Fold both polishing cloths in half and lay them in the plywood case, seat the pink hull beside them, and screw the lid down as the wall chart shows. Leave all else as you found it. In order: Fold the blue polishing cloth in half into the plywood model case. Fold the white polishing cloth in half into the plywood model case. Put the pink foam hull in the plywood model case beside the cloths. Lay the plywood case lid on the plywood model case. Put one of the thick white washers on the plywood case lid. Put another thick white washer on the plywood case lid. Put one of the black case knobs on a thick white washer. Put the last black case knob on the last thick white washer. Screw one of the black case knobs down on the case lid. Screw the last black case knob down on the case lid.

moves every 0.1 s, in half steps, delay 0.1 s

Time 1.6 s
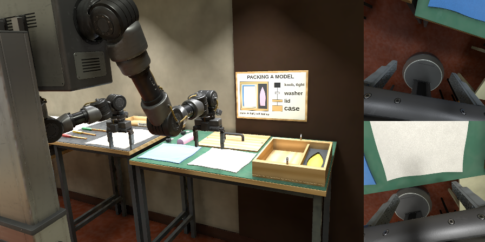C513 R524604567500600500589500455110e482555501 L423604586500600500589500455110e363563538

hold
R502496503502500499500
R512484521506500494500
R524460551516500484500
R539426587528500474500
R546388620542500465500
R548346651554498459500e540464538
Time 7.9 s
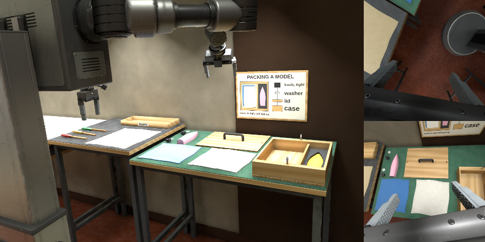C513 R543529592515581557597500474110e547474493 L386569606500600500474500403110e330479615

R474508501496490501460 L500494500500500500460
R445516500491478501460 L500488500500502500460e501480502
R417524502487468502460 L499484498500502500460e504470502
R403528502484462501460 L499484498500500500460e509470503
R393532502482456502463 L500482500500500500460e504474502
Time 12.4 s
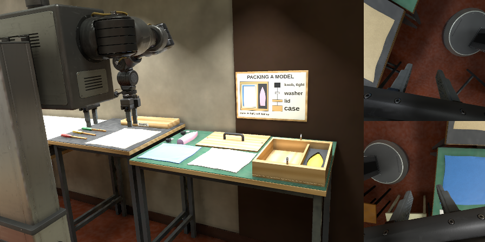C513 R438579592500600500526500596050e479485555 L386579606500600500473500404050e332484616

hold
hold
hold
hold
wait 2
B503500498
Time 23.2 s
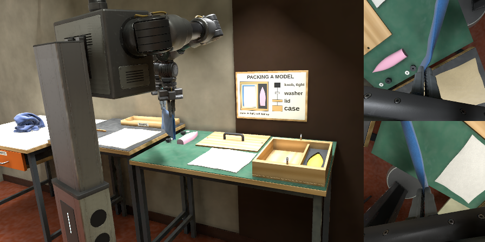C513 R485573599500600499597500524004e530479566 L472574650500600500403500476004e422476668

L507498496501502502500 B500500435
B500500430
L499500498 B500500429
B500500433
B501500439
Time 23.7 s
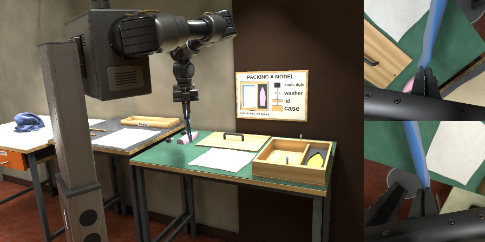C513 R503574581500600500600500500004e538479539 L503573634500600500400500500004e458476663

B501500448
B500500461
B500500477
L495498503499500498500 B502500491
R495498503 L494498506 B509500499
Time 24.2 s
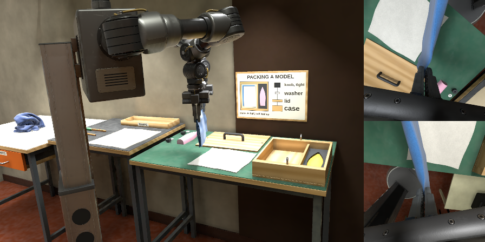C513 R512574566500600500599500483004e540479519 L522574618499600500402499517004e482476655

B520500501
L505504504 B533500500
R511506502 B544500499
B552500499
B558500499
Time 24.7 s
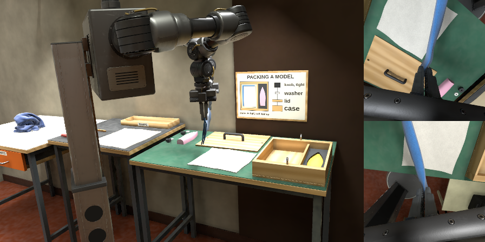C513 R523573571500600500599499483004e552479524 L532573624501600500401501517004e493476660

B561500499
B561500500
B558500500
B552500500
B546500500
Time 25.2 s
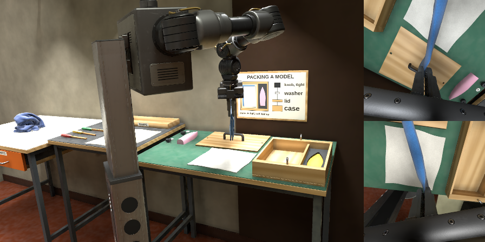C513 R554574582500600500599500483004e582479535 L563574635500600500401500517004e523476671

B535500500
B523500500
hold
B502500493
B499500478
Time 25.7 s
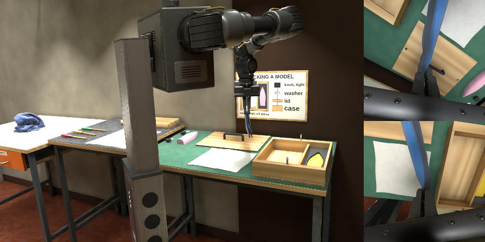C513 R570574588499600499598500483004e597479540 L580574641500600500402500517004e539476677

R499498496 B500500460
L507500496 B500500447
B500500438
L504500495 B500500434
R496498498502502499500 L498498497 B500500438
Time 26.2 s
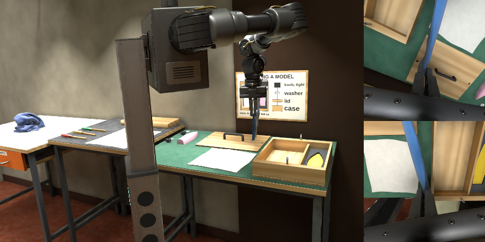C513 R576574573500600500595500468004e595479522 L593574624500600500405500532004e559476666

B500500446
R496498501 B500500459
B500500474
R501500504 L501502504
R499500506498500501500 L497500507
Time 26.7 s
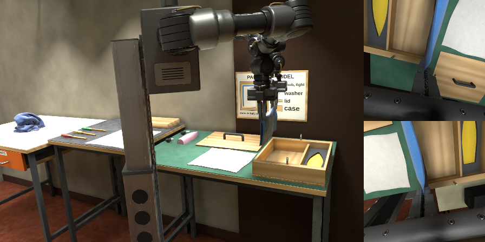C513 R579574555500600501587500451004e590479501 L606573601500600500413500549004e580476649

hold
hold
hold
L502500496
hold
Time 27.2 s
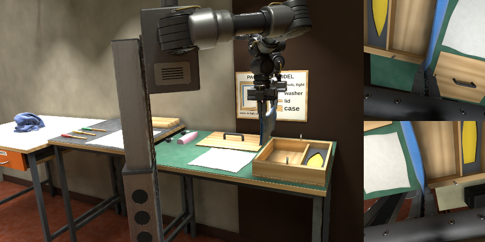C513 R579573556500600500587500451004e590479502 L605573602500600500413500549004e580476650

hold
hold
hold
hold
hold
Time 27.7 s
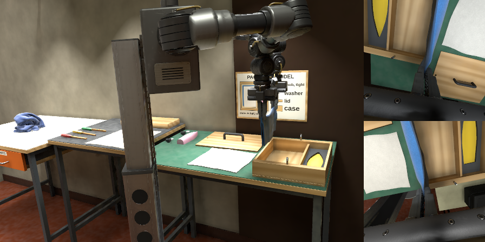C513 R579574556500600500587500451004e590479501 L606574602500600500413500549004e580476650

hold
hold
R499504498 L499504498
R497528495500502500500 L497528495500502500500
R493556490 L496556491
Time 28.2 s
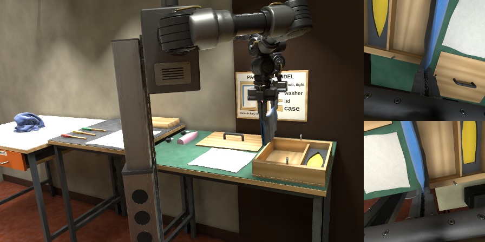C513 R579574555500600500587500451004e590480501 L606574602500600500413500549004e580476650

R493578490 L495578489
R494588492500502500500 L496588491500502500500
R499584496 L498586494
R502574496e494552502 L505576497
R512564492e494542499 L513564494
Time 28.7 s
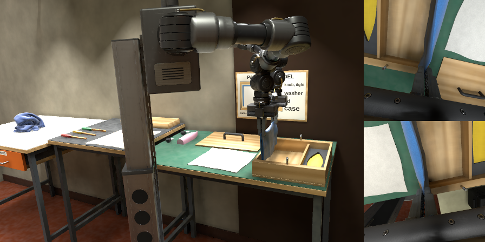C513 R578592554499600500587500450004e590494502 L605592600500600500413500550004e582490646

R522560486e497534492 L522558486
R532554479 L530552480502502499500
R538550477 L538548477e513532451
R541546475 L542546477e512528446
R541544475 L539546476
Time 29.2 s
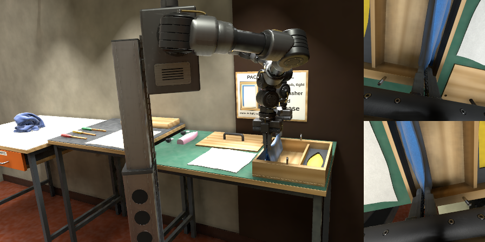C513 R584607550500600500587500450004e589503500 L611606596500600500413500550004e585500637

R539544476 L539544476
R541542475e494542477 L541542475
R541542475e493544478 L544542476
R544542473 L544542476
R544540476 L544540476
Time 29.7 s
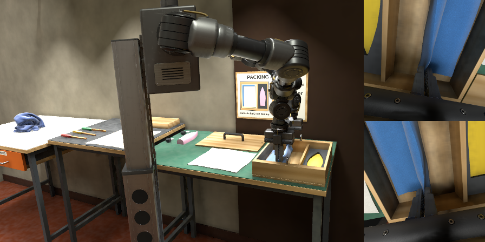C513 R594618544499600500587500450004e588512496 L621618590500600500413500550004e587509623

R539534476 L539534476
R526520485 L525520483
hold
L503500501
hold
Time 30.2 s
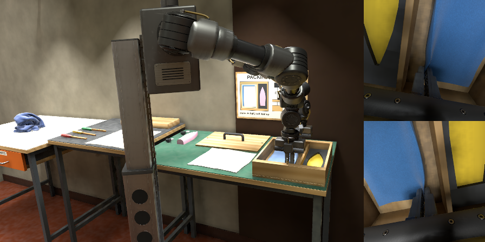C513 R602624540500600500587500450004e586516495 L629624586500600501414499550004e586516609

R500502500
R500502500500500500518 L502502499500500500518
hold
R500500500 L500502500
hold
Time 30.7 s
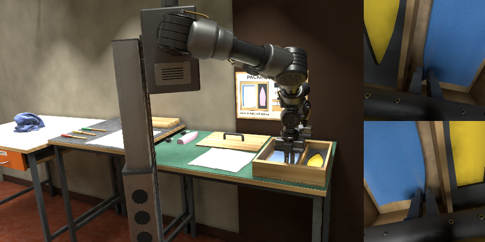C513 R602625540500600500587500450015e586516495 L629624586500600500413500550018e586517608

hold
hold
hold
hold
hold
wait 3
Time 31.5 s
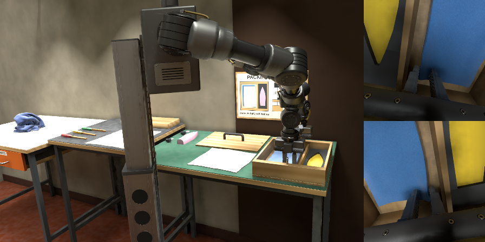C513 R602625540500600500587500450022e586516495 L629625586500600500414500550022e586517609

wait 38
L500498500
R500482500 L500476500
R500458500 L500446500
R500432500 L500414500
R497414499e521436477 L496394501500498500528
R502404496e521426477 L481390493500488500500
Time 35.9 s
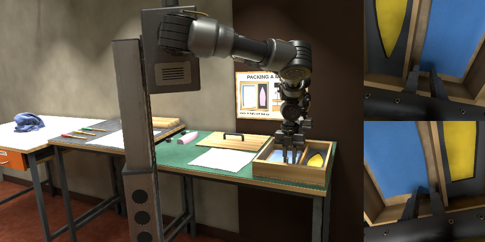C513 R602615540500600500587500450022e588511493 L629613586500600500413500550022e588509614

R505404489500500500528e518426473 L458396484498472501500
R509412482500478500500 L433412475499454503500e499444549
R514422471500448500500 L416428467501440502500e497464538
R522430464498428501500 L402440462501432502500e496478529
R525436455498422501500 L401446460500430500500e498480516
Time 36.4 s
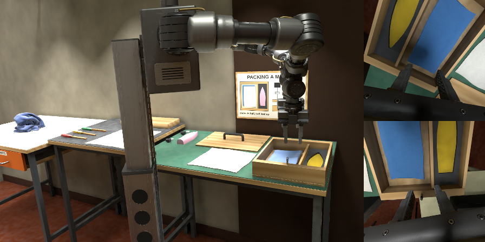C513 R605593535501600500596499470049e593492486 L615590580501600500402501518050e589493627

R530436451500420500500 L401446460498430501500e503460501
R527438451501422502500 L402448462499432503500e506444484
R523444456501430502500e496460476 L412454465499440503500e506450477
R521452462500440500500e495448474 L428462471499450503500e503454472
R514470474500460500500e496462486 L453478481499468503500e502466477
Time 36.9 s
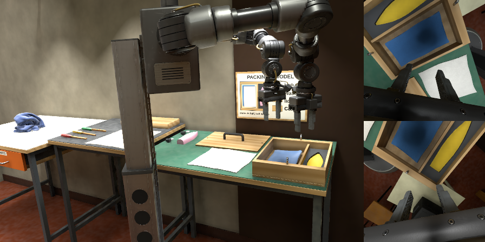C513 R611578524500600500594500534050e593476477 L592577571501600500407501464050e589483627

Re497476495 L478490493
L494500502501496502500
R501500502
hold
R500502500 L499502498
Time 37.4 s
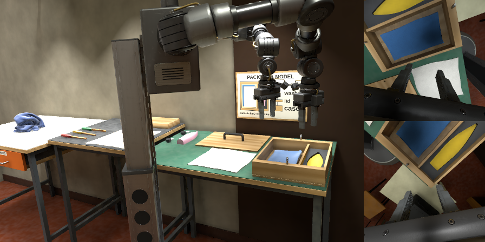C513 R613575522500600500589500546050e592471475 L588575570501600500411501454050e589479624

R500512500e501514502 L499512498e500514500
R498528501e501530502 L499528498e500530500
R498546501e501544502 L500546500e500544500
R500554500e501550502 L501554502e500550500
R502548499e500546500 L501548502e500546500
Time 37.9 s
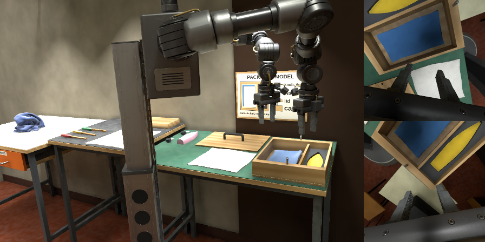C513 R612582522500600500589500546050e593476475 L588582570500600500411500454050e589484623

R500544500e500546500 L500544500e500544500
R500542500e500544500 L499542498e500544500
R498536501e500540500 L499538498e498540501
R500522500e499528498 L500524500e499528503
Le499510503
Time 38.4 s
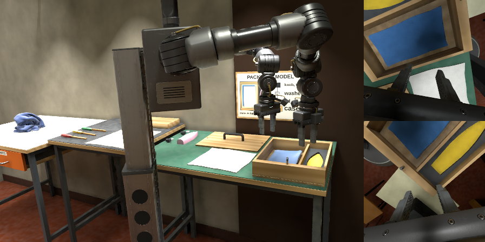C513 R613593522500600500589500546050e593487475 L588593570500600500411500454050e589496623

hold
hold
hold
R500502500
B500500501
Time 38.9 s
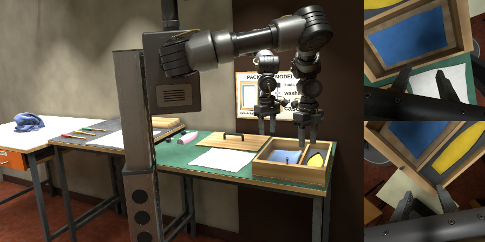C513 R613593522500600500589500546050e592489475 L588593570500600500411501454050e589497624

B500500510
B500500527
B500500544
R498500508 L499500506 B500500557
B500500563
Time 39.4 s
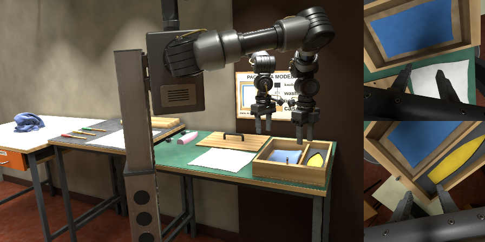C513 R614593534500600501584500554050e597489483 L585593579500600501416501446050e583497631

L498500504 B500500562
R499500498500498500500 B500500555
B500500541
R501500494 B500500524
L502500496 B497500508
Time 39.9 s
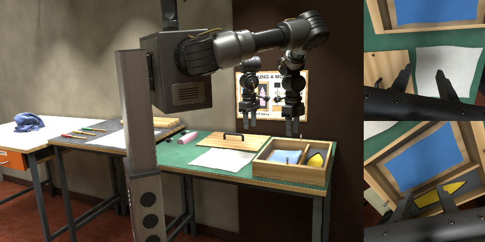C513 R612593562500600500572500570050e607489509 L575593600500600500428500431050e562497651

R503500493500502500500 L504500495 B487500501
B473500499
L492496496500500500500 B459500500
B449500501
B443500501
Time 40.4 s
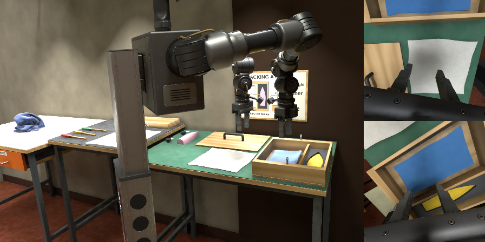C513 R601594558499600500572501570050e597489507 L564594596499600500429499430050e551497649

B442500501
R500500500 B446500501
B453500501
B466500501
B481500501
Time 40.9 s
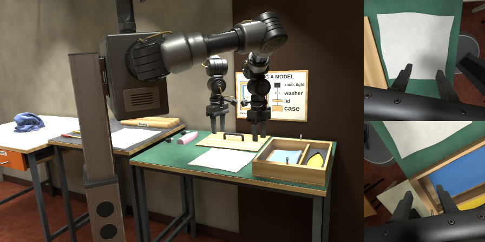C513 R573593549500600500571500570050e570489499 L535593587500600500429500430050e522497640

B493500504
B500500516
B501500534
R501500504 L501500504 B500500550
B500500557
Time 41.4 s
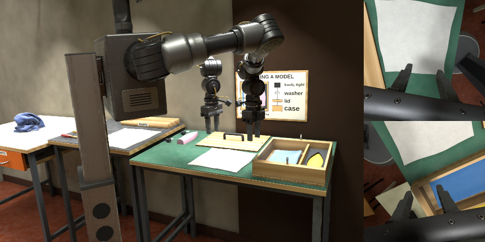C513 R569594557499600500566500575050e566489504 L529593593499600500434500425050e512497642

R492496506 B500500554
L497500499 B500500544
B500500526
R507502493
R504500492 L504500495
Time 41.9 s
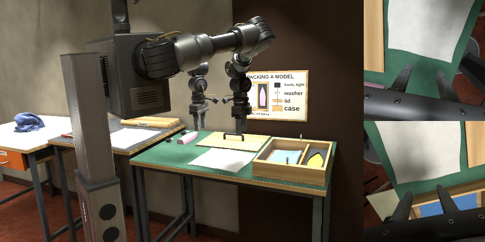C513 R562593578500600500554500584050e568489527 L517593607500600500446500416050e491497654

hold
hold
hold
hold
hold
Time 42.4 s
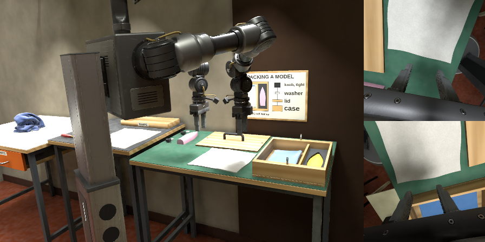C513 R562593577500600500554500584050e568489526 L517593606500600500446500416050e491497653

hold
hold
hold
hold
R500526500 L500526500
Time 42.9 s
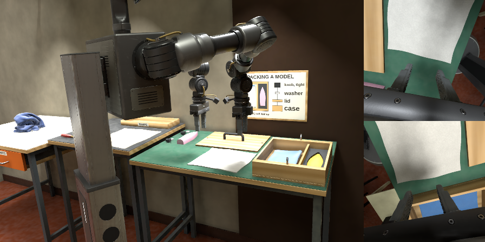C513 R562593577500600500554500584050e568489526 L517593606500600500446500416050e491497653

R501554497 L502554499
R499580496500502500500 L502580499500502500500
R501592497 L502592499
R499600498 L502598499
R498598497e494586506 L502596499499502498500e503568483
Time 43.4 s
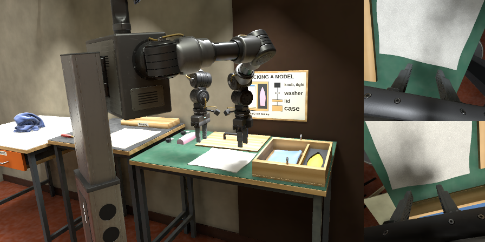C513 R562610576500600500555501583050e569500528 L518610606500600500445500416050e492508652

R498582497502502499500e494576502 L500584500
R498568497 L499568498
R501546497 L499546498
R500530500 L500530500
R498518501 L500518500
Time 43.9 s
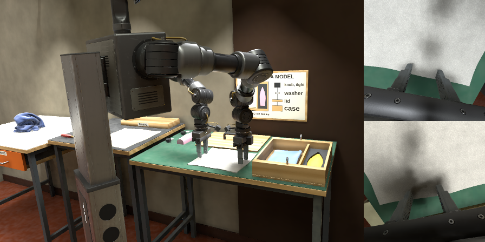C513 R562627576500600500556500583050e567517529 L518627606500600500445500417050e492522649

R498514501 L499514498
hold
R500506500 L499506498
hold
hold
R500506500500500500490 L499508498500500500490
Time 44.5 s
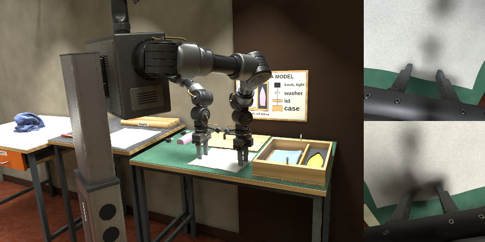C513 R562629576500600500556500583050e566519530 L518629606501600500445500417050e492524649

R500508500500500500490 L499508498500500500490
R500508500498500501490 L499508498499500503490
R499508498498500501490
R499508498500500500490
R499508498500500500490
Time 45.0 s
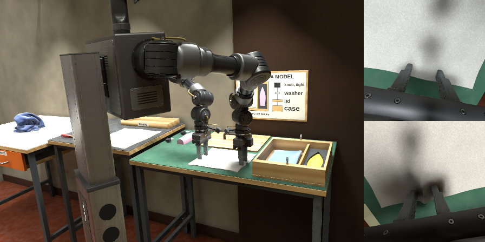C513 R562629576500600500556500583028e566519530 L518629606500600500445500417050e492524648

R499508498500500500490
R499508498498500501490 L498508501500500500490
R502508499498500501491 L499508503500500500490
R502508499498500501493 L499508503500500500490
R502508499500500500495 L499508503500500500490
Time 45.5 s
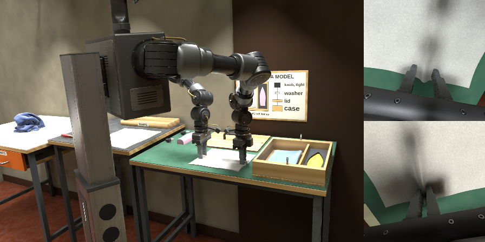C513 R562629576500600500556500583006e566519530 L518629605500600500445500417026e492524648

L499508503500500500490
L499508503500500500490
L499508503500500500492
L499508503501500502493
R500508500498500501490
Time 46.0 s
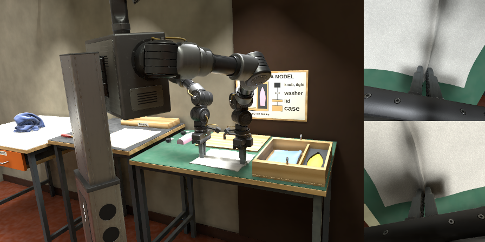C513 R562629576501600500556499583005e566519530 L518629605501600500444500417007e492524649

hold
hold
R500478500 L499480503
R500448500 L499448503
R502418499 L501420502
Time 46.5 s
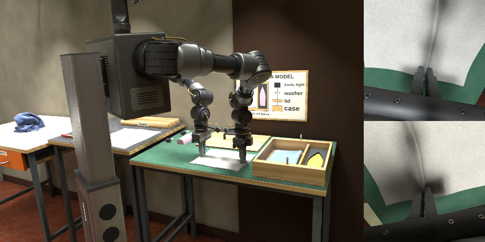C513 R562626576500600500556500583004e566518530 L518627606500600500444500417006e492524649

R501404497e514424486 L500404500e503424515
R499398498e513420487 L499398498e503450505
R497400499e508422487 L497398499e498422511
R500400500e506426484 L498402501498500501500e497414509
R499400503e502426484 L499400503e496408508
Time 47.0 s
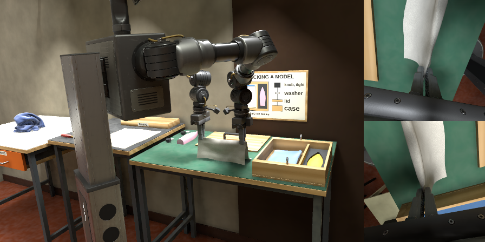C513 R562603576500600500556500583004e570501526 L518603606501600500444501417006e492508652

R491402504e498428487 L491402504
R482406505e493432493 L481404508500502500500
R469422504500508500500e492450496 L476424518500508500500
R460444501500518500500e493464497 L479444526500518500500e471440517
R456466491498528501500 L488466532501528502500e474446512
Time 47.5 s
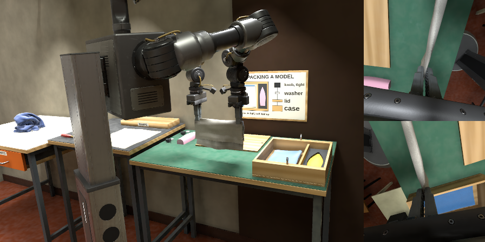C513 R558580577501600500559499581004e569484523 L514580608501600500441500419006e488488656

R457480486498536501500 L501478533501536502495e478458510
R453488481498540501500 L508486533499540503500
R450490483500540500500 L508488533498540501500
R446488488500540500500 L508490533500540500500
R444490492500540500500 L507492532502540499500
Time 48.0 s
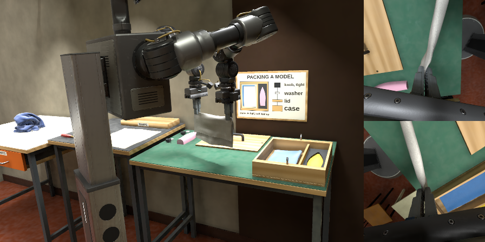C513 R546575573501600500581499559004e569481523 L515575616500600499419499441004e481479660

R442492493501542502500 L507494529502540499500
R441496494501542502500 L508494526500540500500
R437498496498542501500e482498531 L508494523500542500500
R433498501498540501500e472484540 L507496522500542500500
R431498505500540500500e467472541 L504498521500542500500
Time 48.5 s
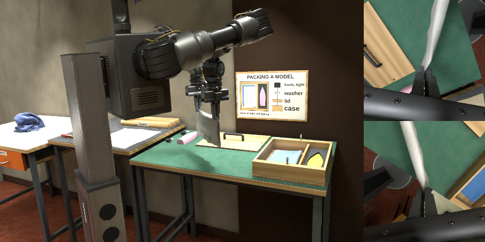C513 R531574572500600500596500528004e566481527 L517574623500600500404500472004e478478662

R430498506500542500500 L504500521500542500500
R430498510500542500500 L504500517502540499500
R437500510498538501500 L503500512502538499500
R458500506501524502500 L504500507500524500500
R482500502501510502500 L502500503500510500500
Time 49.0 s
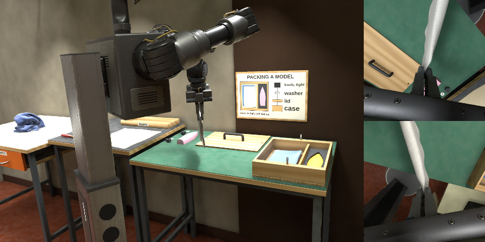C513 R515574574500600499600500495004e558479538 L518574627500600500400500506004e476477663

hold
hold
R502500499500502500500
hold
hold
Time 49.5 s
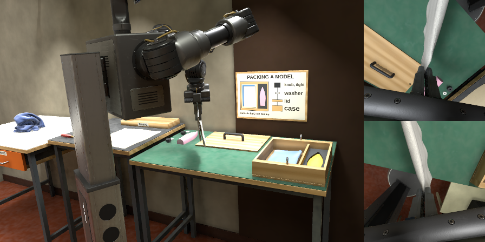C513 R514574574500600500600500493004e557479539 L518574627500600500400500507004e476477663

hold
B500500493
L500500500500502500500 B500500478
L502500499 B500500459
L504498495 B500500446
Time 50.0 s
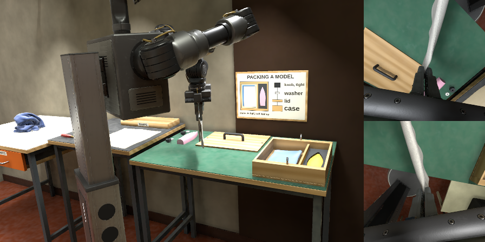C513 R515574571500600500599500488004e557479536 L522574625500600500401500512004e480477662

R503500493500502500500 B500500441
B500500445
B500500457
B500500474
B503500491
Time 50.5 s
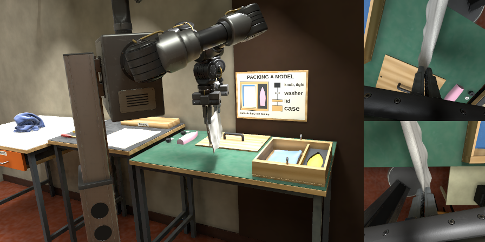C513 R523574554500600500595500469004e557479513 L539573605500600500405500531004e505477651

R499500506 L497502507 B512500500
L501502504 B525500502
B538500501
B548500500
B557500500
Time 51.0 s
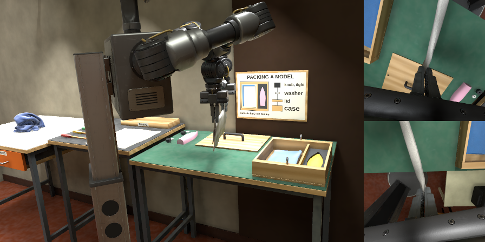C513 R534573558501600500595499469004e566479514 L550573609501600500405501531004e517477653

B560500500
B560500500
R496498501500500500500 B557500499
B549500499
B539500499
